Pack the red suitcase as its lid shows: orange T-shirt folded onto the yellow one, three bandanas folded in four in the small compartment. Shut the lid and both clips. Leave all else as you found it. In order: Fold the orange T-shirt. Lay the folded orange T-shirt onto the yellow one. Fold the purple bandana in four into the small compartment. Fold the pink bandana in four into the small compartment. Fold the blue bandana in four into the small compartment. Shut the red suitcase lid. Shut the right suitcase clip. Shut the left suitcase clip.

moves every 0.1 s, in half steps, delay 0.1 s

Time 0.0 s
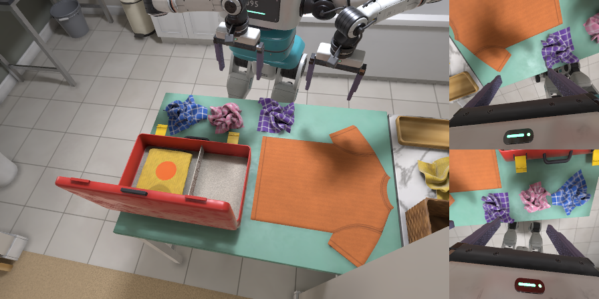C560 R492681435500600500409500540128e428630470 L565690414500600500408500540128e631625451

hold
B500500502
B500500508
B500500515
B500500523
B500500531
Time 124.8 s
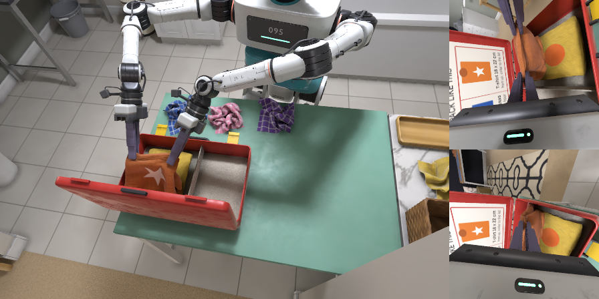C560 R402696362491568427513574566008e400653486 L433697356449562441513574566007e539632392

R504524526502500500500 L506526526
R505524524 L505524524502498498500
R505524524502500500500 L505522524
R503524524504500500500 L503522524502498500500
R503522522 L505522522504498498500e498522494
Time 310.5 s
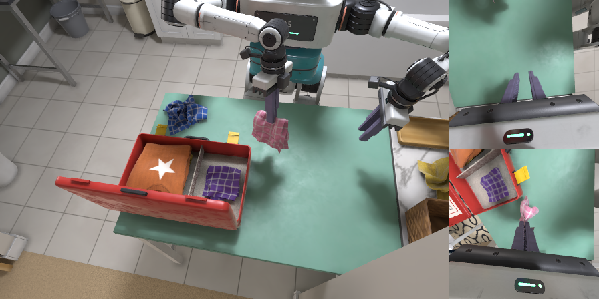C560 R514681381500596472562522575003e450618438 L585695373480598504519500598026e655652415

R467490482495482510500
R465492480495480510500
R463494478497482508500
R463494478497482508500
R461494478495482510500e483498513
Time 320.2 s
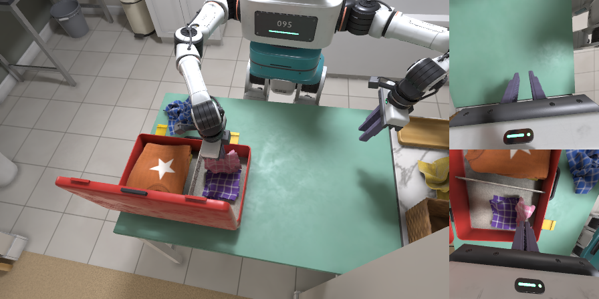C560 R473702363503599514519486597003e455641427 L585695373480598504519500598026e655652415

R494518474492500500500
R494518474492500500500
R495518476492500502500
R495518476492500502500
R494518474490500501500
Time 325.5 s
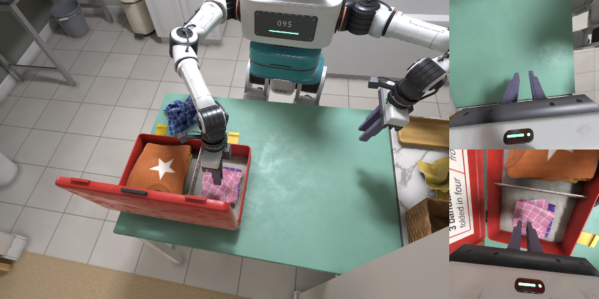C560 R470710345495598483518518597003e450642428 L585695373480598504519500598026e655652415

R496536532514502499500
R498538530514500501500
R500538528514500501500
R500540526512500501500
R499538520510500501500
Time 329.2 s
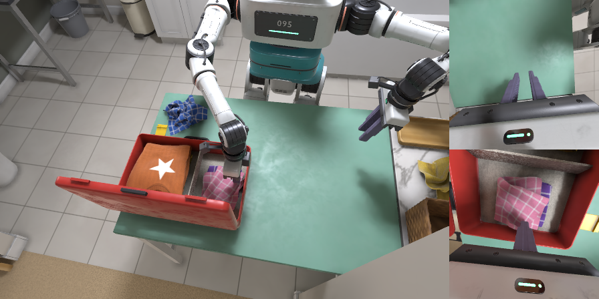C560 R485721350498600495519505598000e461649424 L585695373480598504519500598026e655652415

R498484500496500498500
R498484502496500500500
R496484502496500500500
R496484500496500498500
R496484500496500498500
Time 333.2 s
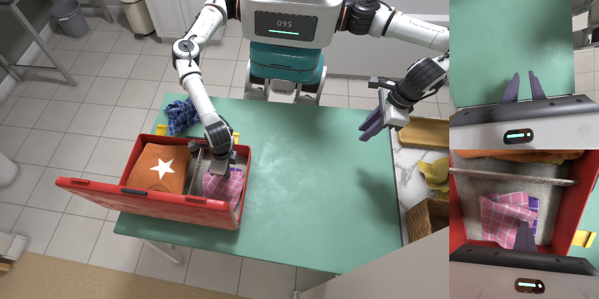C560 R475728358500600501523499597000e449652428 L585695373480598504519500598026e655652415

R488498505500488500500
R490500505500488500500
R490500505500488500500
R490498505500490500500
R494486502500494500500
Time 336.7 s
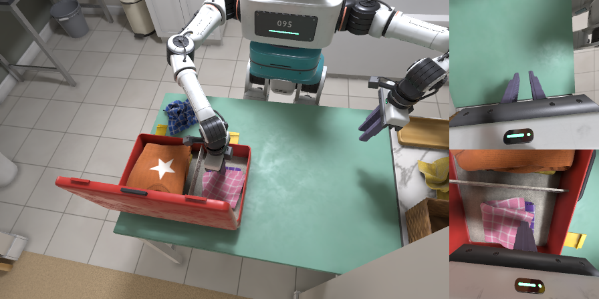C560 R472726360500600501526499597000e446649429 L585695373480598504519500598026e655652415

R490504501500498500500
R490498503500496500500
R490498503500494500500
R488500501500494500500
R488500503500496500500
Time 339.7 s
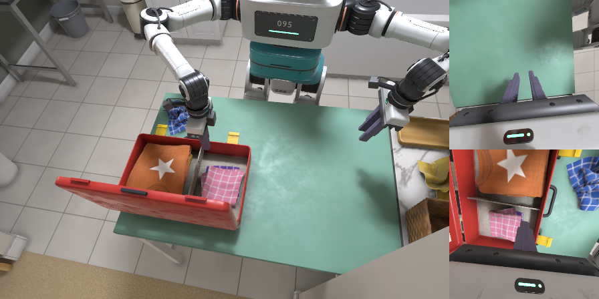C560 R460702373497600491517510598000e427635446 L586695373480598504519500598026e655652415

R469496546502484506500
R467496550502484506500
R467498552502484506500
R465498552502482506500
R463498552504480508500
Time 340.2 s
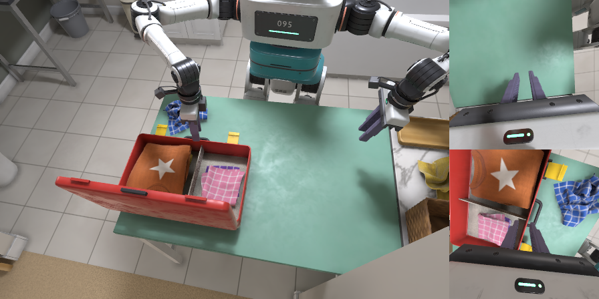C560 R451701386494599491503510600031e418635457 L585695373480598504519500598026e655652415

R461498555504480508500
R461500555504480508500
R459504557504480508500
R459508557505478510500e477504554
R459514555505478510500
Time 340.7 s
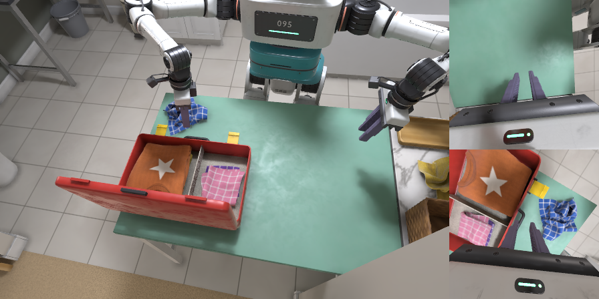C560 R440701401488599492483506598031e410637471 L585695373479598504519500598026e655652415

R461518551505480510500
R465522546504480508500
R468524540504480508500
R474530532504486506500
R477536523
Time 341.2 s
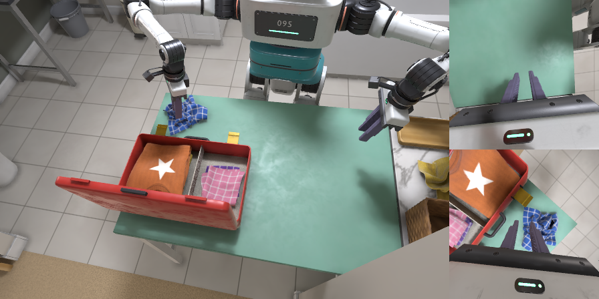C560 R430706414482598492463501593031e405641484 L585695373480598504519500598026e656652415

R483542517
R487542513500500500500
R492526506
hold
hold
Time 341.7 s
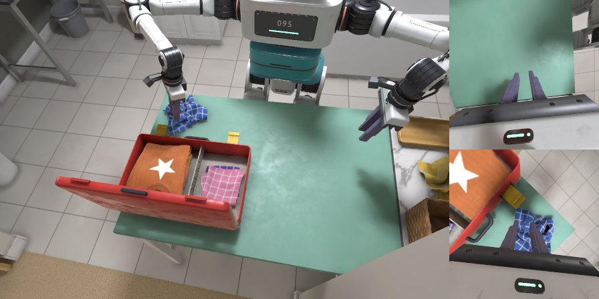C560 R426715418481598492461500592031e403645490 L585695373480598504519500598026e656652415

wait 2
R500500500
R496502498500496502500
R494506496498494504500
R494508496498492504500
R492508497498492504500
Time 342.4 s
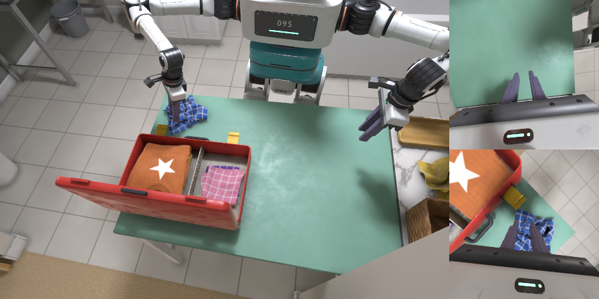C560 R425716418479597491458500591031e403646490 L585695373480598504519500598026e655652415

R492508497498494504500
R494510496498494504500
R494510496498494504500
R494510496498494502500
R494508496498494502500
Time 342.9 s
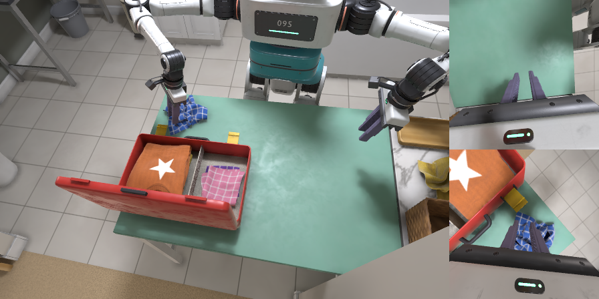C560 R423719417476596488452499588031e403647490 L585695373480598504519500598026e655652415

R496508496498496504500
R496510496496496504500
R496510496498494502500
R494510498498496502500
R496510496498498502500
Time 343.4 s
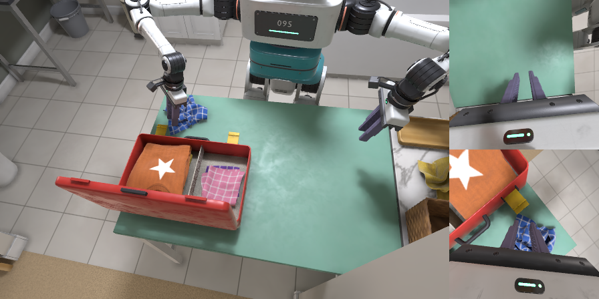C560 R422721416475596485448500585031e403648491 L585695373480598504519500598026e655652415

R498510496
R496510496500498500500
R494512498
R496512498500498502500
R498510496
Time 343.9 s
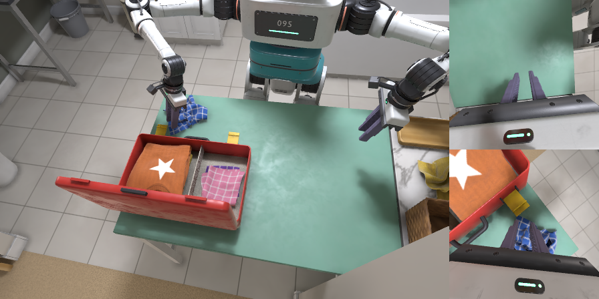C560 R421724415474595484447500585031e403649491 L585695373480598504519500598026e655652415

R498510496500500500500
R496510496
R496510496
R498510498
R498510498
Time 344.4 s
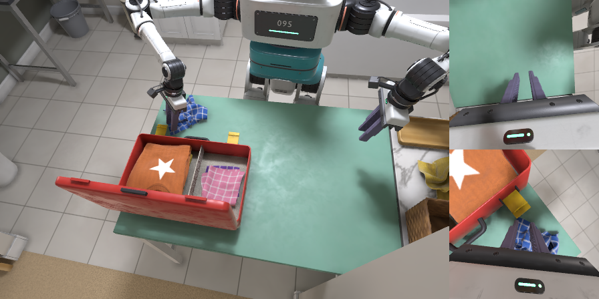C560 R420727414474595484447499585031e403649490 L585695373480598504519500598026e655652415

R498510498e500494500
R498512498 Le500498500
R498510496
R498510496
R498508500
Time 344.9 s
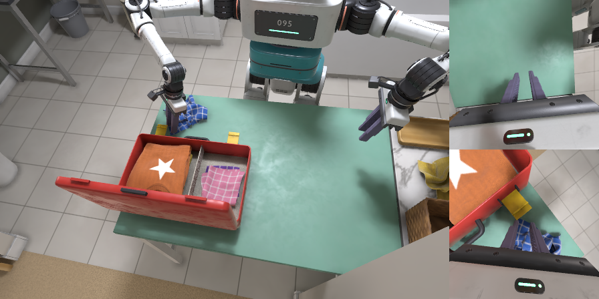C560 R419730413474595484447500585031e403648489 L585695373480598504519500598026e656652415

R498504500
hold
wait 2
R500500500
R500504500
R500506500
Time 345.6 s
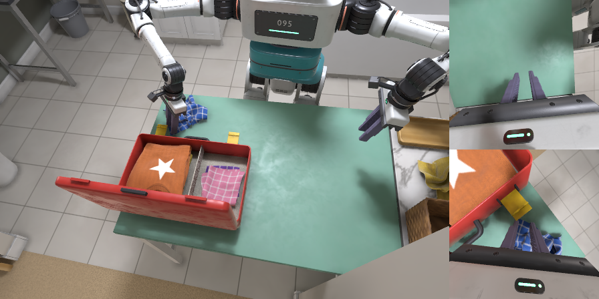C560 R419731413474595484447500585031e403649489 L585695373480598504519500598026e656652415

R500508500
R500506500
R500508500
hold
R500506502500500500494
hold
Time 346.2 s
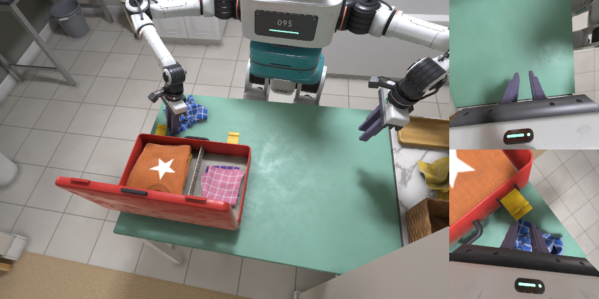C560 R419732413474595484447500585031e403649489 L586695374480598504519500598026e656652415

R498506504500500500490
R496506506
R496506506502500500496
R496508506
R497508508502500500495
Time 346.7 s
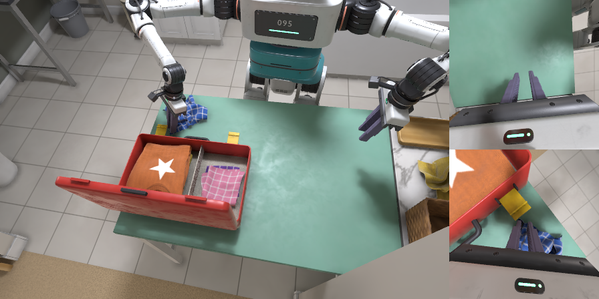C560 R419732414473595483447500585018e403649490 L586695373480598504519500598026e656652415

R497506510
R497506508502500500497
R496508506
R496508506
R497508508
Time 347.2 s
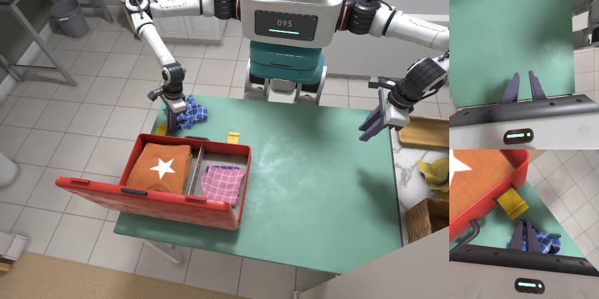C560 R418732415473595483446500584009e403649491 L586695373480598504519500598026e656652415

R496508506502500500495
hold
R498506504
hold
hold
hold
hold
R500504502
hold
hold
R500506502
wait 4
R500504502
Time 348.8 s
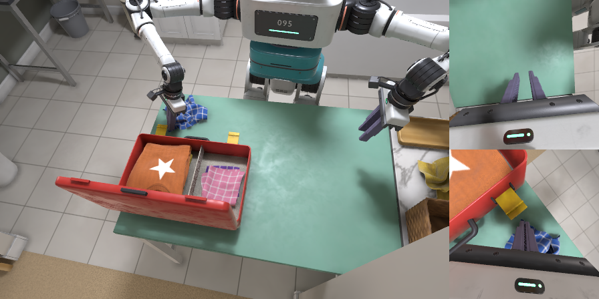C560 R418732415473595484446499584002e403650491 L586695373480598504519500598026e656652415

hold
R500506502
hold
hold
hold
R500504502
hold
R500506502
hold
hold
hold
hold
R500504502
hold
R500506502
hold
hold
hold
hold
R500504502
hold
R500506502
hold
hold
hold
hold
R500504502
hold
R500506502
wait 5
R500504502
hold
R500506502
hold
hold
R502486508
R509466513
R513452511
R515448511
R515448511500502498500
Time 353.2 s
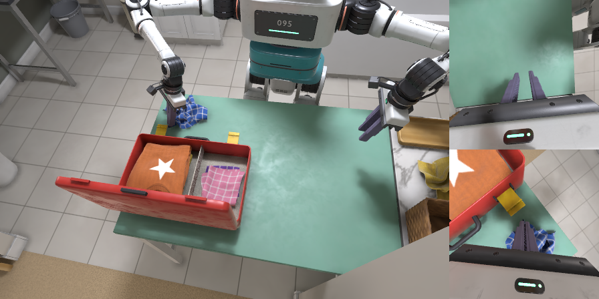C560 R419725417473595484446499584002e402649494 L585695373480598504519500598026e656652415

R519448513
R523446513500502498500
R529444510500502496500
R533444510500504496500
R537444510498504496500
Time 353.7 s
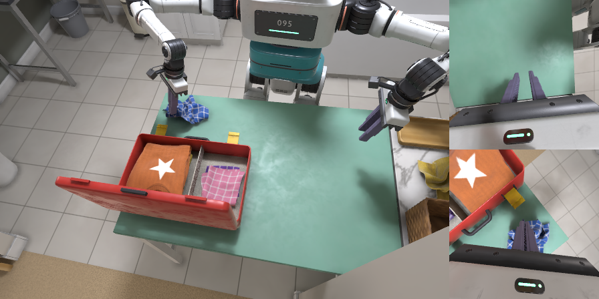C560 R425711421475595484448501585002e403646496 L585695373480598504519500598026e656652415

R541442509498502496500
R545442507500502496500
R546444505500504496500e509464479
R548446503500504494500
R550446501501504492500
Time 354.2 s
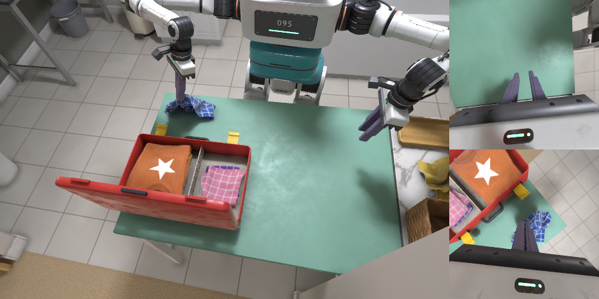C560 R436695423478596483450504587002e404639492 L585695373480598504519500598026e655652415

R552446499505504488500
R556446499505504486500
R558448496505504488500
R562450496505504488500
R566450494505504486500e524460468
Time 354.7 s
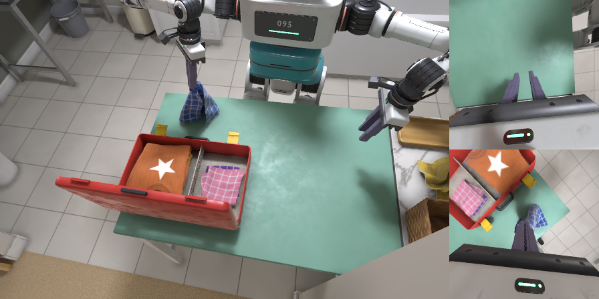C560 R451680423487598486454506589002e408630484 L585695373480598504519500598026e655652415

R566450494505504486500
R566454492505504486500
R567456490503504486500
R569458488503502486500
R569460486507502484500
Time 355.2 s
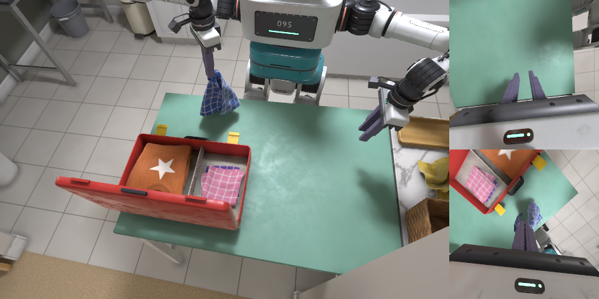C560 R469667421499600491459507591002e415620475 L585695373480598504519500598026e655652415

R567462484509500481500e530476466
R567464482509500479500e530478466
R569464480509500479500e532484464
R569466478509498479500
R569468476509498479500
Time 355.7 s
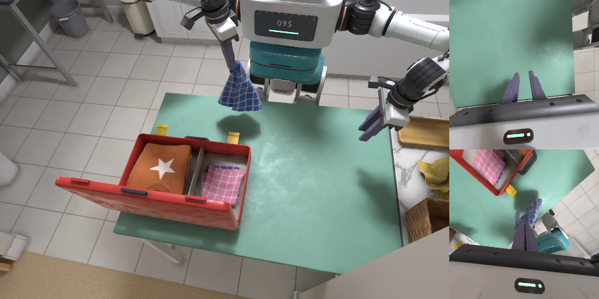C560 R488656417516599499460507592002e424614464 L585695373480598504519500598026e655652415

R566470474507500482500
R566474474507500482500
R565478474509500481500
R562482472509498481500e532500466
R560486472507496484500e536500468
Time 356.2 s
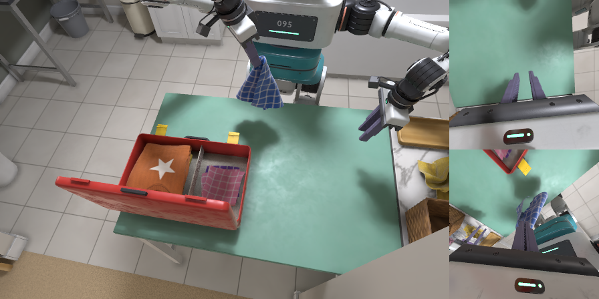C560 R506648410533594508461506592002e434613453 L585695373480598504519500598026e655652415

R558488472505496486500
R556488468505496488500
R554488467505494488500
R552492467505494488500
R550494465503496490500
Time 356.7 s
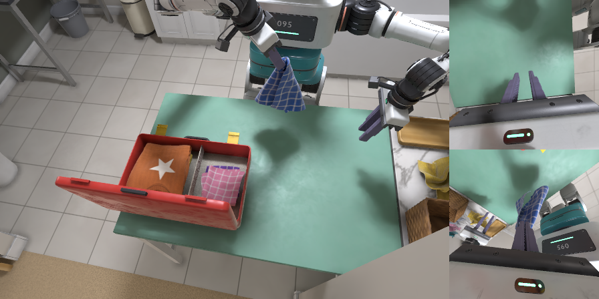C560 R522645402544588516457505590002e446614443 L585695373480598504519500598026e655652415

R546494465503496490500
R544494465503496490500
R542496467503496490500
R538498470503498492500
R523500483
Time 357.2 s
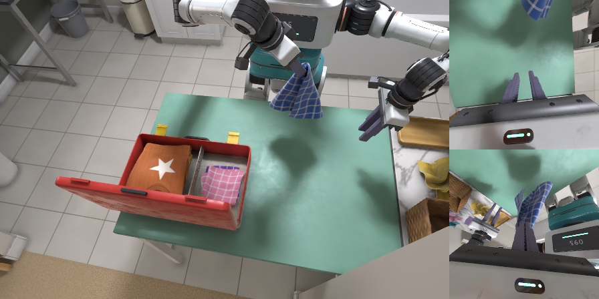C560 R535643393551583522453505588002e461617434 L585695373480598504519500598026e655652415

R508500496500500498500
hold
R498500500
hold
hold
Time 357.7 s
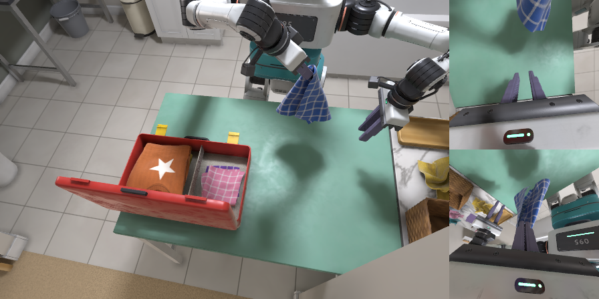C560 R538643391553582523453506588002e464618433 L585695373480598504519500598026e655652415

hold
hold
hold
hold
hold
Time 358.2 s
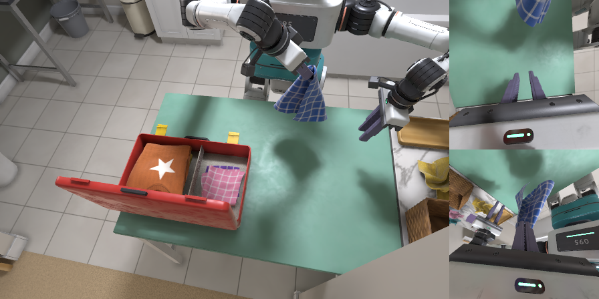C560 R538643391553582523453506588002e464618433 L585695373480598504519500598026e655652415

hold
hold
hold
hold
hold
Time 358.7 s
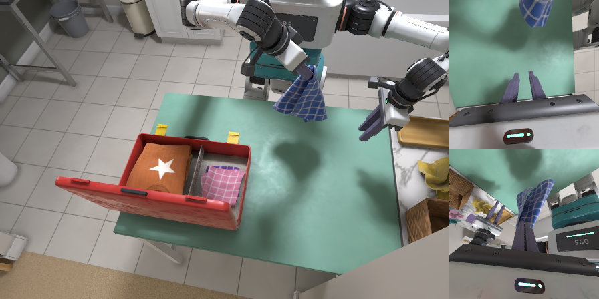C560 R538643391553582523453506588002e464618433 L585695373480598504519500598026e655652415

hold
hold
hold
hold
hold
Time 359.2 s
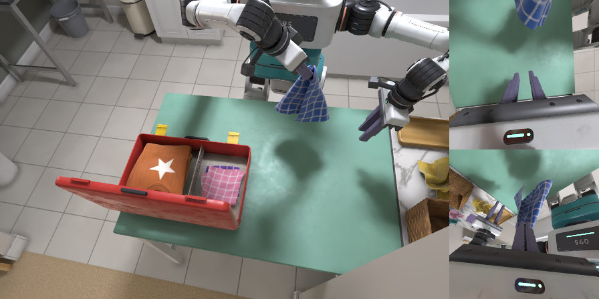C560 R538643391553582523453506588002e464618433 L585695373480598504519500598026e655652415

hold
hold
hold
hold
hold
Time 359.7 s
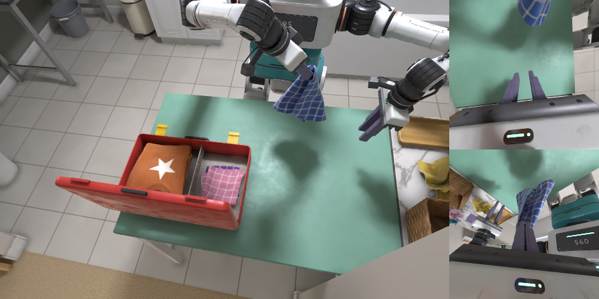C560 R538643391553582523453506588002e464618433 L585695373480598504519500598026e655652415

hold
hold
hold
hold
hold
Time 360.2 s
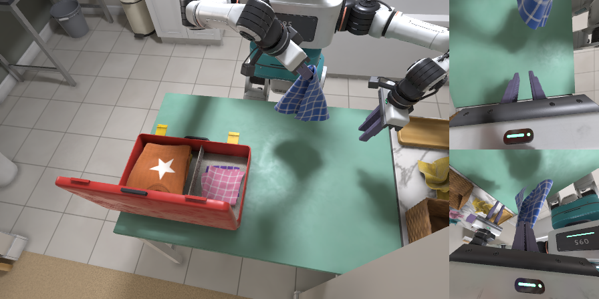C560 R538643391553582523453506588002e464618433 L585695373480598504519500598026e655652415

hold
hold
hold
hold
hold
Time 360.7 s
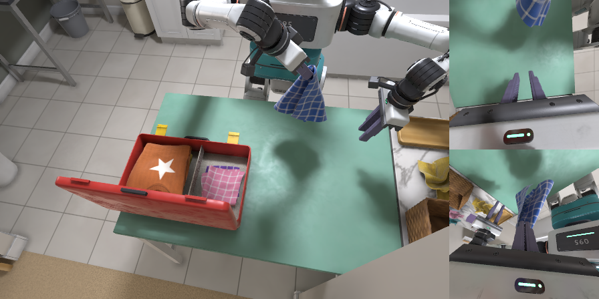C560 R538643391553582523453506588002e464618433 L585695373480598504519500598026e655652415

hold
hold
hold
hold
hold
